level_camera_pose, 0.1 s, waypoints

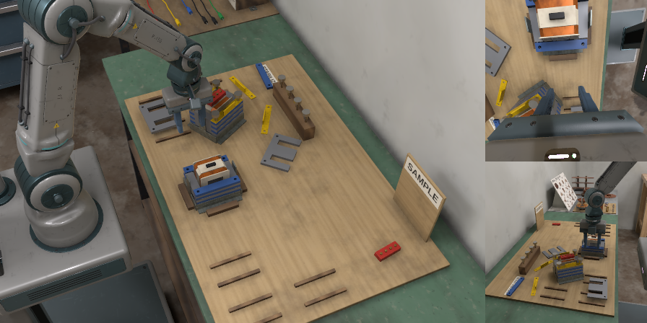R -134 1010 1002, 1 100 0, -92 1 -39, 47. Base. Camera 1138, 0 76 66, 100 1 0
R466752500501600500408501461047 B500500500

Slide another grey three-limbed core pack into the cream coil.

R451759519500600501471501404047
